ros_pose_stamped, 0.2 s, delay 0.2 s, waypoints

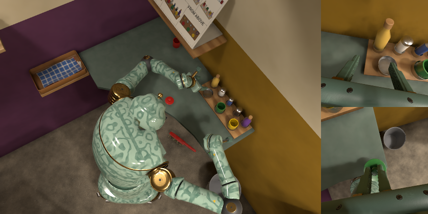R 450 -206 61, 24 0 -97, 2 -100 0, 15. L 597 153 91, 73 -1 -69, -1 -100 0, 67. Base. Camera -15 -384 1451, 22 34 -91, 88 -47 3
right_pose: {position: {x: 0.4501, y: -0.2064, z: 0.0610}, orientation: {x: -0.993, y: -0.011, z: -0.120, w: 0.001}}
right_gripper: {position: 0.0145}
left_pose: {position: {x: 0.5965, y: 0.1527, z: 0.0913}, orientation: {x: 0.918, y: -0.005, z: 0.397, w: 0.002}}
left_gripper: {position: 0.0673}
base: {forward: 0.0000, left: 0.0000, turn_left: 0.000}

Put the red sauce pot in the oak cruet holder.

right_pose: {position: {x: 0.4500, y: -0.2064, z: 0.0610}, orientation: {x: -0.993, y: -0.011, z: -0.120, w: 0.001}}
right_gripper: {position: 0.0001}
left_pose: {position: {x: 0.5913, y: 0.2275, z: 0.0889}, orientation: {x: 0.917, y: 0.029, z: 0.398, w: -0.014}}
left_gripper: {position: 0.0672}
base: {forward: 0.0003, left: -0.0001, turn_left: -0.001}
